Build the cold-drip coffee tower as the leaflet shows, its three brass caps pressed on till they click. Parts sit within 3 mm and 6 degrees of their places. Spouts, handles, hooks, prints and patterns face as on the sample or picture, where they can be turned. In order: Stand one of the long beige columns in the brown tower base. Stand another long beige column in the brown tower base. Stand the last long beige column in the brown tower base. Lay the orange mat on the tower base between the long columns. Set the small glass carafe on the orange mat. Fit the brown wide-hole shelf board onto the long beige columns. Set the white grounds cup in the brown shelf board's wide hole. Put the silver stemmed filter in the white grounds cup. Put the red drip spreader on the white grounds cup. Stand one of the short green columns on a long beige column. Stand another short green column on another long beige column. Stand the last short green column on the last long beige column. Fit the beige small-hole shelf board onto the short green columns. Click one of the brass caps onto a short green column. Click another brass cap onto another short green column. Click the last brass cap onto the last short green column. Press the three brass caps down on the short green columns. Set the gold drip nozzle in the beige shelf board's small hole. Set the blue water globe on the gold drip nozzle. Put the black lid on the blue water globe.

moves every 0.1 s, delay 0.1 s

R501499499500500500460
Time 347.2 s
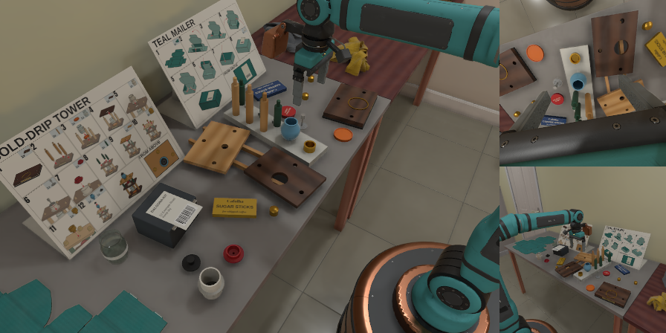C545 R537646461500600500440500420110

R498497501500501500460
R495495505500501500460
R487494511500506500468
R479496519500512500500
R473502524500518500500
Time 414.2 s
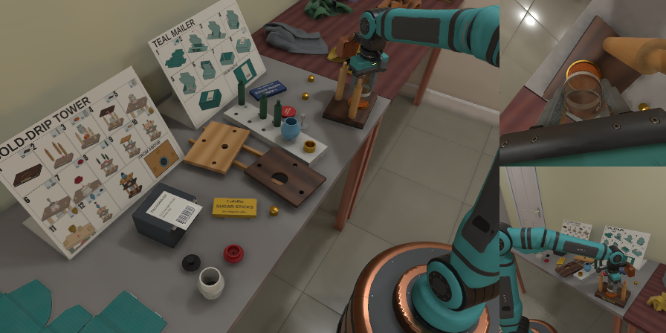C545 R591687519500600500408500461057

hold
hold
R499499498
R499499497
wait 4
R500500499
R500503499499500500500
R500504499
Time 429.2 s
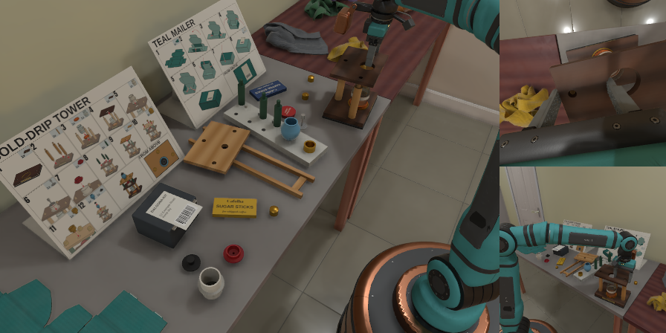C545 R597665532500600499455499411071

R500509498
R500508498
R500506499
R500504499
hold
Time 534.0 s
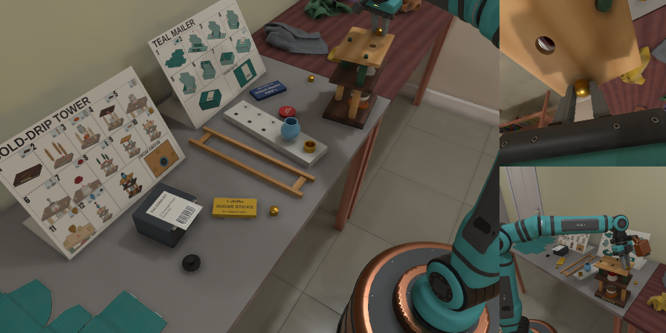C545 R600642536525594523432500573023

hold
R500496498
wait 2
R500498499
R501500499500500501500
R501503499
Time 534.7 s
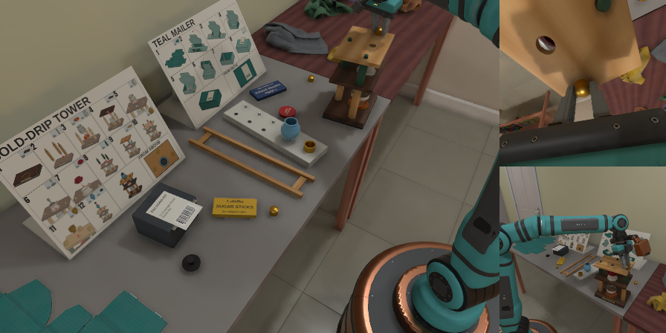C545 R600642536525594523432500573023

R501504499
R500504499
R500505499
hold
hold
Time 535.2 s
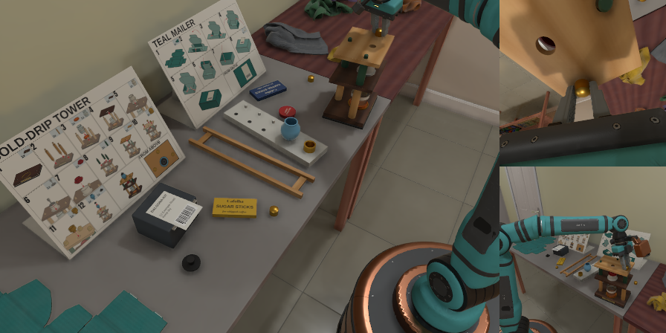C545 R600643536525594523432500573023

hold
R500501499
R500498499
R499497499
R500497499500500500515
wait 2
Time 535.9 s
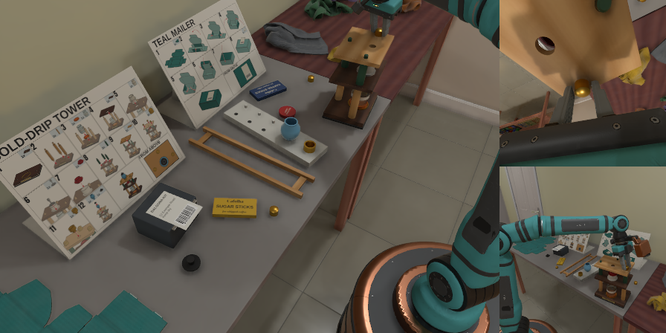C545 R600643536525594523432500573038

hold
R500497499
R500492499
R499486499
R498477500
R494472502501501500504
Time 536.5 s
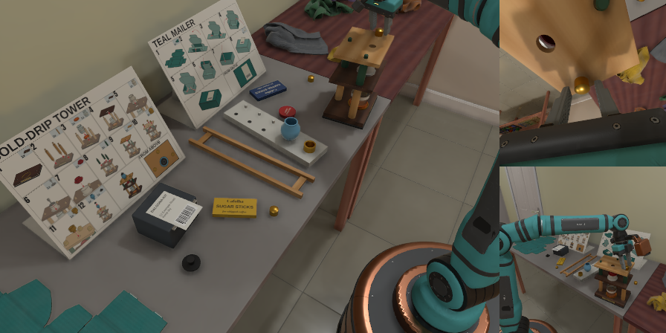C545 R599640536525594523432500573038

R484473509501502500500
R472478516500504500500
R458484525500507500500
R448490532500510500500
R444502534500512500500
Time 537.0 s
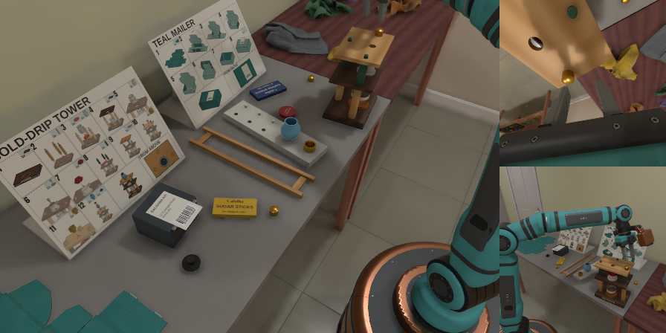C545 R592632541525594522435500576042

R446515533500512500500
R451532529500513500500
R457546525500513500500
R464558520500514500500
R470565517500514500500
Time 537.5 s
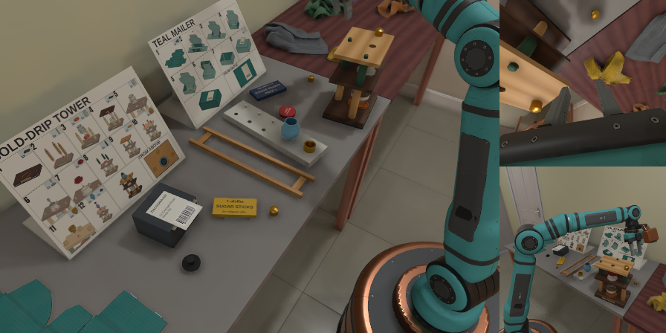C545 R570642555530594517450500587042

R475568513500514500500
R479570511500513500500
R482572509500513500500
R484572508500513500500
R487569506500511500500
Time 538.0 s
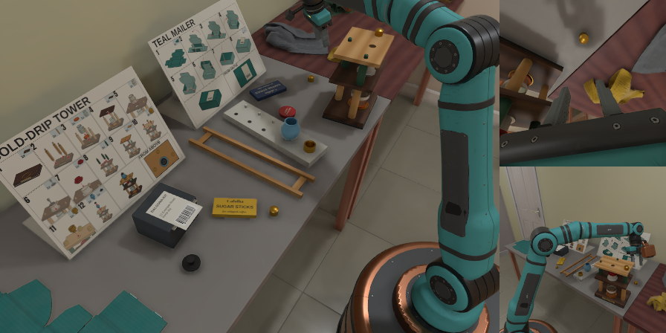C545 R561667561532594511466500594042

R490561505500509500500
R494547502
R496532500
R498518499
hold
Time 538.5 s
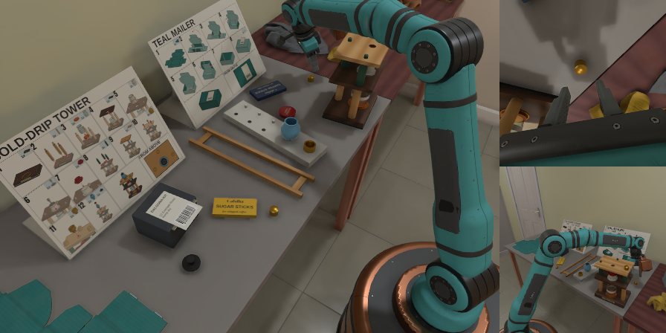C545 R557692563534594507477501597042

hold
hold
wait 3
R501499500
hold
hold
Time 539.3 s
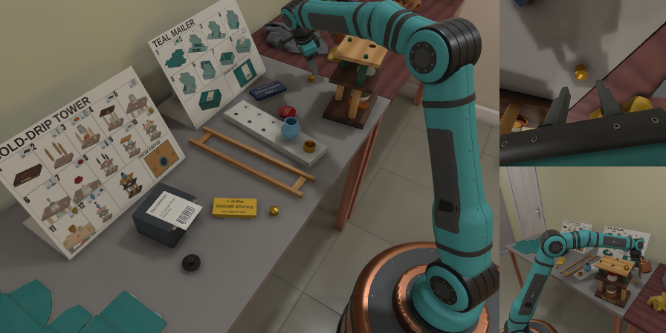C545 R557693563534594507477501597042

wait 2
R500502498501501500500
R500507498
R500513498
R500517499
R500518499500500501500
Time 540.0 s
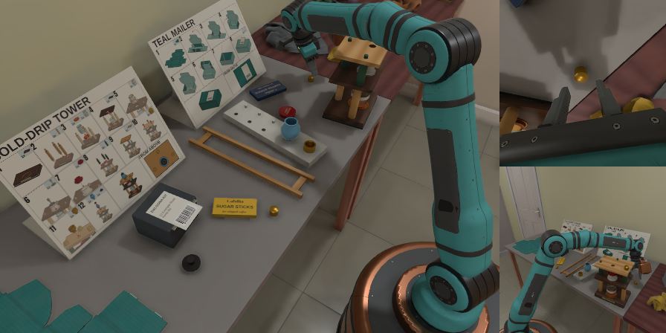C545 R557695563534594508478500598042

R500516499
R500512499
R500508498
hold
hold
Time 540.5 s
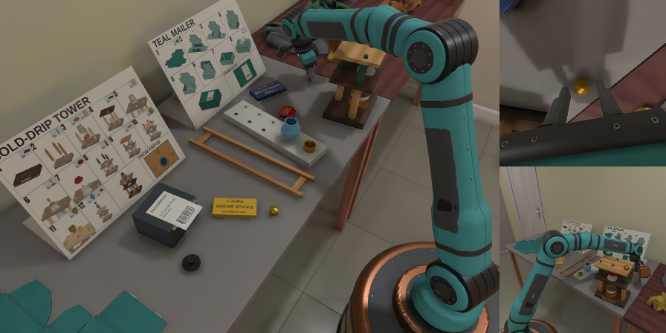C545 R557702563533594508478500598042

R500499499
R500499499500500500460
R500499499500500500460
R500498499500500500462
hold
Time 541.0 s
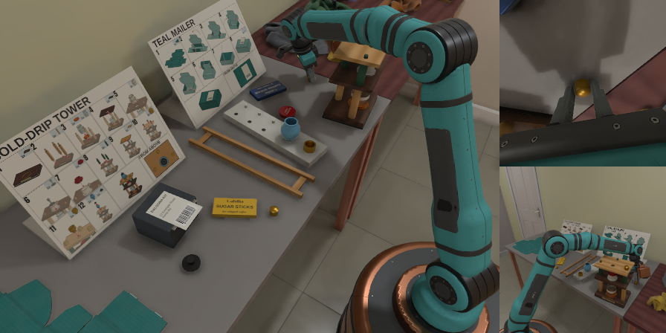C545 R557702563533594507478500598023

R500497499
R500493499
R500486498
R499473495501498500500
R497461491501496500500
R494448485500491500500
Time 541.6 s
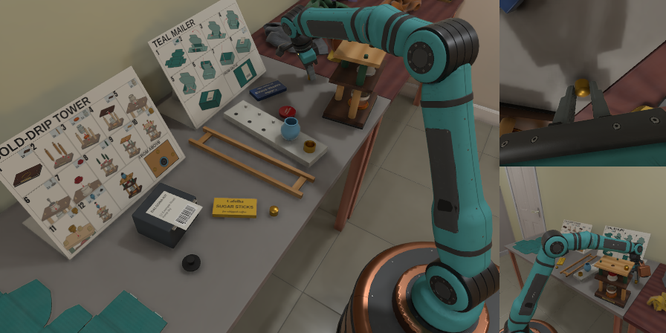C545 R557699563533594508478500597023

R493439481500485500500
R492435478500481500500
R493433476500478500500
R493434473500477500500
R494435471500476500500
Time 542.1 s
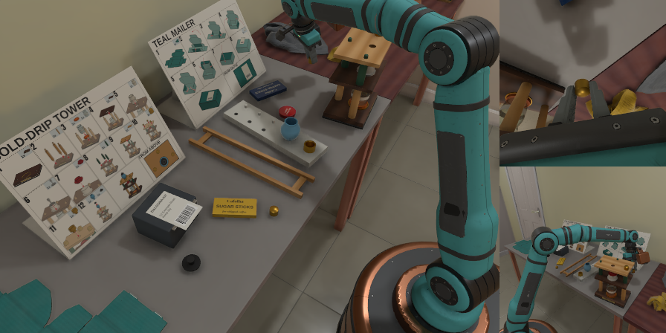C545 R554674555530594515456500590023

R496436470500476500500
R499436469500476500500
R504438467500476500500
R509440464500476500500
R517445461501476500500
